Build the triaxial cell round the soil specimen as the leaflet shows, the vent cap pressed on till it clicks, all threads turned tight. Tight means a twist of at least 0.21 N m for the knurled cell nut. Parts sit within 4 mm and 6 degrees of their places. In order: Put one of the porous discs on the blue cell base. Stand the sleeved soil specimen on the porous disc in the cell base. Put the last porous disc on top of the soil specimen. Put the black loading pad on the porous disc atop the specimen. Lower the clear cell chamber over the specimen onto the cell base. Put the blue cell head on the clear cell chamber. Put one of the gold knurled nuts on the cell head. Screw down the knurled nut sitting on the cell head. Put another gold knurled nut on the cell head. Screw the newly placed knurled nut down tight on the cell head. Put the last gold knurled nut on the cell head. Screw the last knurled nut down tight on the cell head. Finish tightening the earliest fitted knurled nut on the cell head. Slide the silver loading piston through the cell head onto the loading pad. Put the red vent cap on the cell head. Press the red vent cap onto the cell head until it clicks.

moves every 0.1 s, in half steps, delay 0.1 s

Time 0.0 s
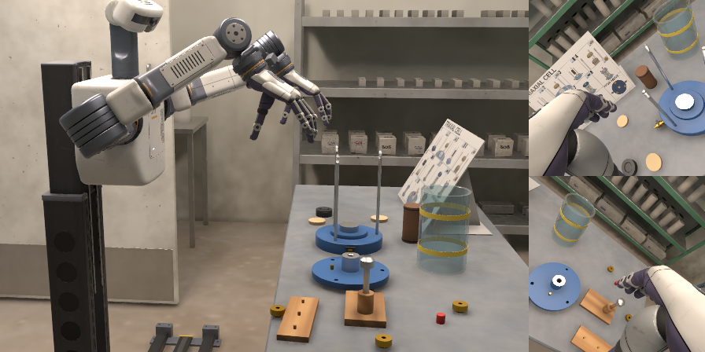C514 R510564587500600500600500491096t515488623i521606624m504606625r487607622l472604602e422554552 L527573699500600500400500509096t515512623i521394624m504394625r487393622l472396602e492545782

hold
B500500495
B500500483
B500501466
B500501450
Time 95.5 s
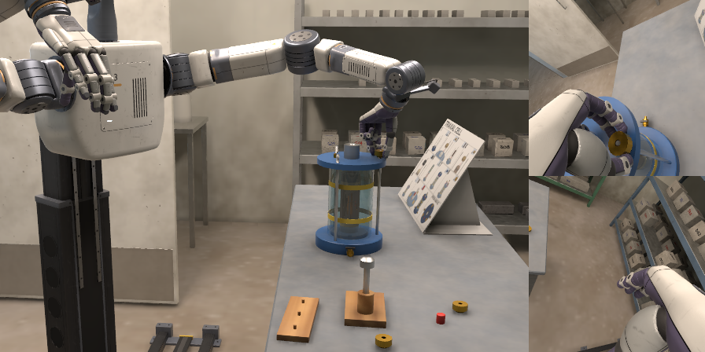C514 R431538512500600500578500438096t515488623i521606624m504606625r487607622l472604602e338529531 L574587665500600500544500410025t514474624i524434626m507433626r490460566l479461560e525526695

L500500500500500500500t501492498i499502499m500501499r500500499l500500499
L501500498500520500500t502487497i500505498m500503498r500500497l500500497e498488506
L500500500500548500500t501490498i500504499m500503499l501500497
L499500502500580500500i500505499r500500497
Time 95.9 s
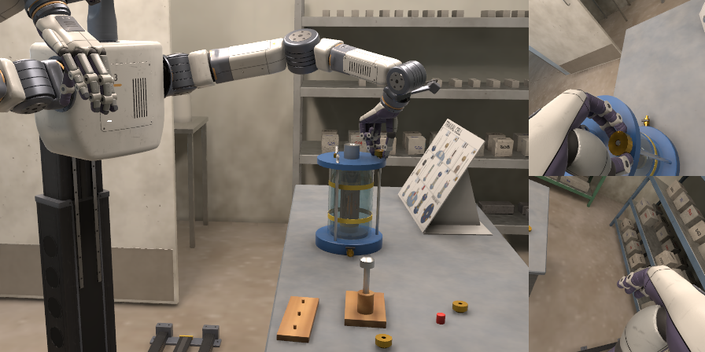C514 R431538512500600500578500438096t515488623i521606624m504606625r487607622l472604602e338529531 L574587665500600500543500410024t515472624i524434625m507434625r490460564l479461558e525526694

L500500503500604500500t500493498i499505499r500500497l501499498e490466564
L500500503500616500500l500500498
L502500501500618500500t500491498r500500497l500500498
L500500500500618500500t500489498m500503499r500500497l500500498
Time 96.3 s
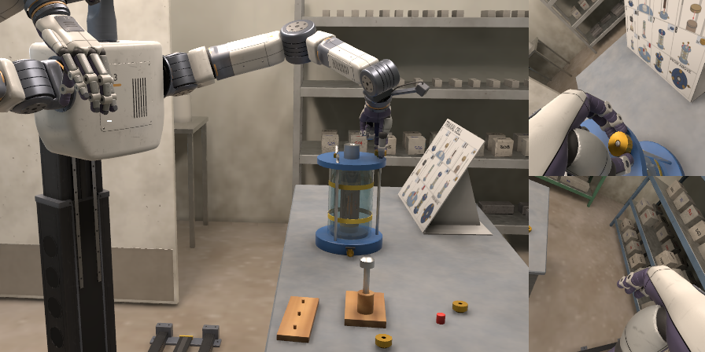C514 R430538512500600500578500438096t515488623i521606624m504606625r487607622l472604602e338529531 L574587665500600500478500402024t516473624i524435625m507434625r490460561l479460555e523520704

L500500500500618500500l500499498e481524610
L499500502500618500500t500488497i499505499m500504498r500499498l500499498
L500500503498618499500t499489497r500499498l500499498
L502500501497616500500
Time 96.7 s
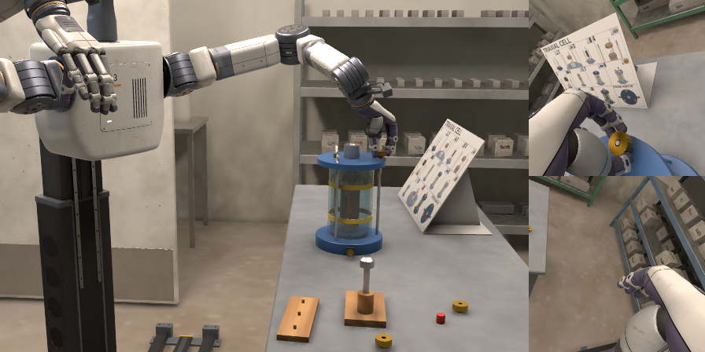C514 R430538512500600500578500438096t515488623i521606624m504606625r487607622l472604602e338529531 L574587665500600500422500438023t516472624i524435625m507434625r490460559l479460553e520523723

L502500501499618502500r500499499
L502500501500618500500
L502500501498614499500e460534573
L503500503498606499500r499499499l500499499
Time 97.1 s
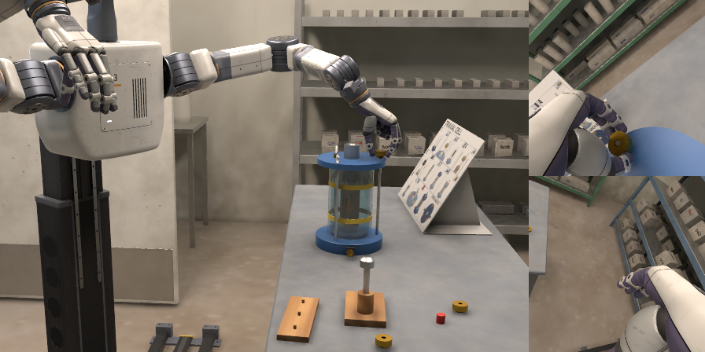C514 R431538512500600500578500438096t515488623i521606624m504606625r487607622l472604602e338529531 L574587665500600501402499518023t516472624i523435625m507434625r490459557l478459552e513530742

L503500503497600500500
L503500503499594502500
L504500501499592502500
L504500501499592502500
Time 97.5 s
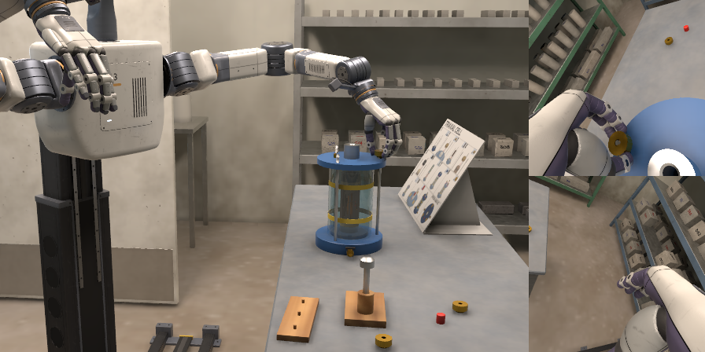C514 R430538512500600500578500438096t515488623i521606624m504606625r487607622l472604602e338529531 L574587665500600501427499569023t515472624i523434625m507434625r490458556l478458551e509534749

L503500500499594502500e524516470
L503500500499598502500
L503500500497604503500
L503500500497612503500t498490497m500504499r500499500
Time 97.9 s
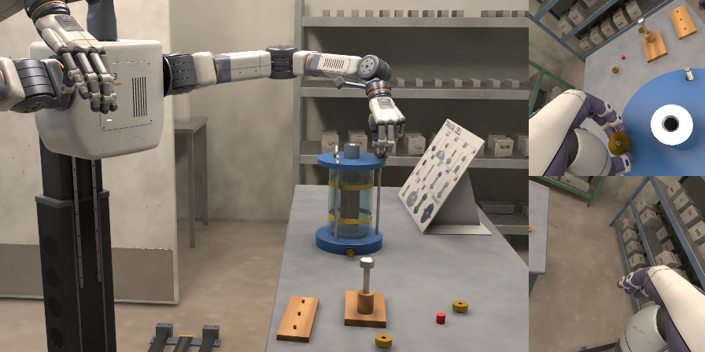C514 R430538512500600500578500438096t515488623i521606624m504606625r487607622l472604602e338529531 L574587665501600501488499599023t516472624i523434625m507434625r490458556l478458551e512536744

L503500500499618502500
L501500498499620502500
L501500498500620503500e548502357
L501500498500616503500
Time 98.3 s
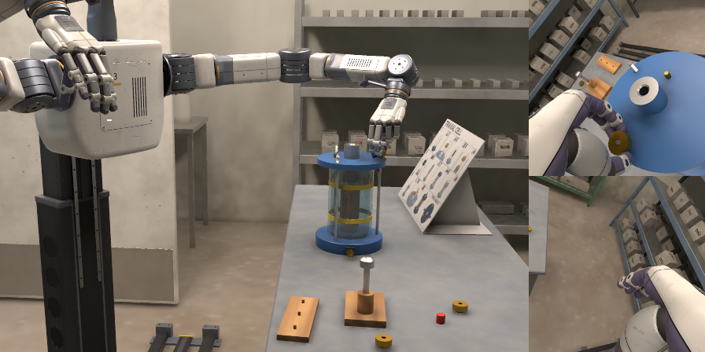C514 R430538512500600500578500438096t515488623i521606624m504606625r487607622l472604602e338529531 L574587665502600500551499586023t515472624i523434626m507433625r490457556l478458551e521537726

L500500497500600503500e524496368
L500500497502580501500
L500498497503548503500
L498498499502522501500
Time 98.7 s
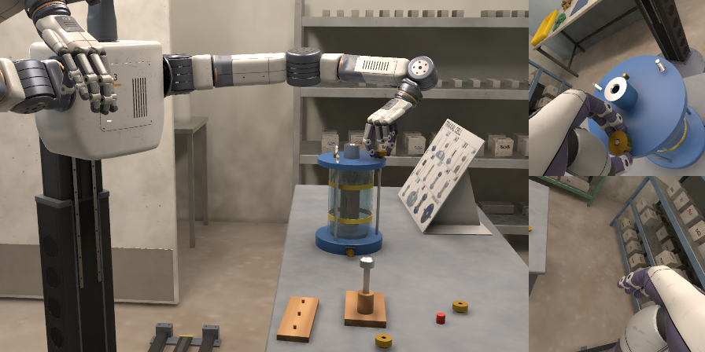C514 R431538512500600500578500438096t515488623i521606624m504606625r487607622l472604602e338529531 L574587665501600499595499532023t515472624i523434626m507433625r490457556l478458551e526537704

L498500499
hold
hold
hold
hold
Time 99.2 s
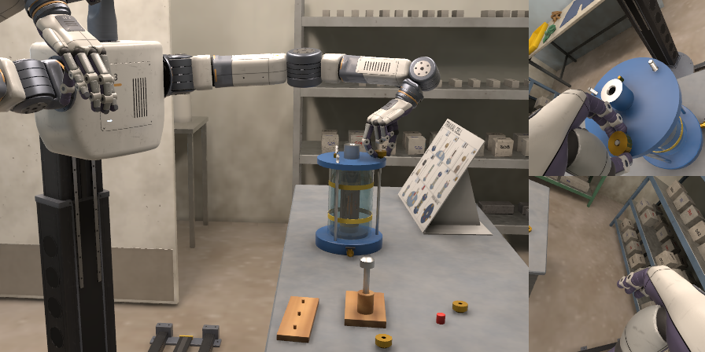C514 R431538512500600500578500438096t515488623i521606624m504606625r487607622l472604602e338529531 L574587665500600500596500527023t514472624i523435625m507434625r490457556l478458551e526537700

L500500497
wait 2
L500500497500498500500t499492498i500505499
L500500497500490500500t499497500i500502500m500501500
L500500497500466500500t500501500i500499500m500499500
L498500499500440500500t500503500i499497500m500497500
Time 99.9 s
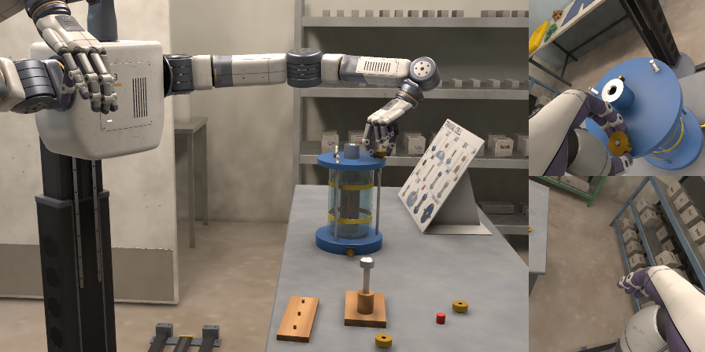C514 R431538512500600500578500438096t515488623i521606624m504606625r487607622l472604602e338529531 L574587665500600500596500529024t514473624i524435626m507434625r490457556l478458551e526537700

L500500500500412500500t500503500i499496500m500495500e485494608
L500500503500394500500m500496500
L500498503500382500500i500498500
L499498502498378499500i500498500r500501504l500501501e448498638
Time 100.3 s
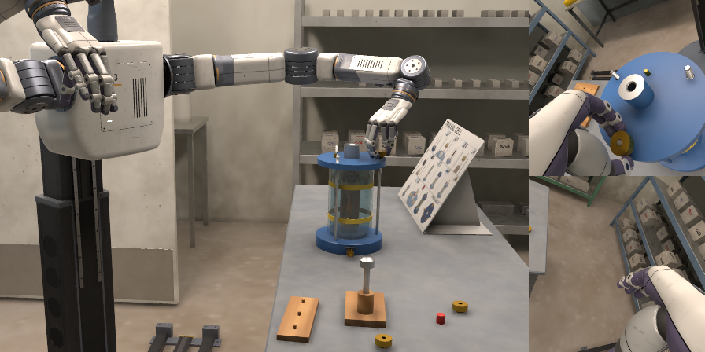C514 R431538512500600500578500438096t515488623i521606624m504606625r487607622l472604602e338529531 L574588665500600501571499571031t514476624i523431626m507429625r490457556l478458551e524536717

L499498502498378499500t501501500l501502505
L499500502497380500500r500503504l500502504
L500500500497386500500i501500500r500501505l500500504
L500500500498398499500r500501505l501501504e460496560
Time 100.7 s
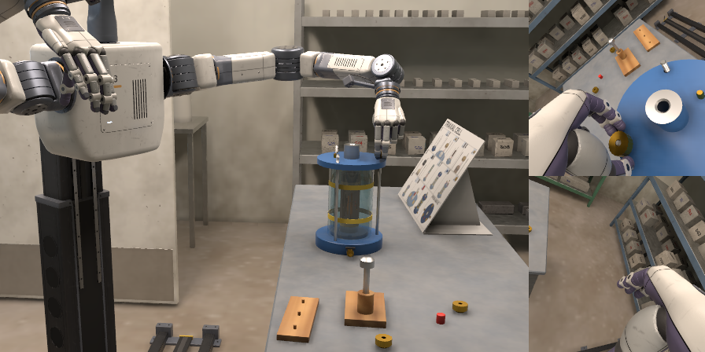C514 R431538512500600500578500438096t515488623i521606624m504606625r487607622l472604602e339530531 L574588665499600501500499600033t515477624i523429626m507429625r490459560l478460555e515536740

L500500500498406499500l501501504
L498498499498408499500
L498500499498406499500r500500501
L501500498500404500500r500500501
